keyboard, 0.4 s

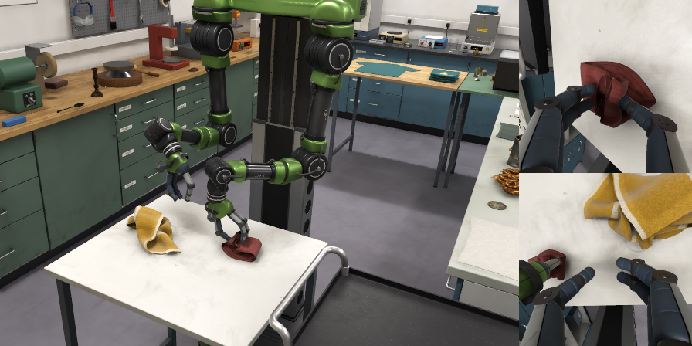R -230 779 1523, 14 97 -17, -77 22 60, 30, tips 0 -24 145, 12 23 146, -12 23 146. L -36 868 1414, 53 82 -21, -77 57 29, 31, tips 0 24 146, 12 -23 147, -12 -23 147. Base. Camera 1045, 2 41 91, 100 -4 0

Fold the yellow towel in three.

L> a18 r5 w6 i3 j7 x1
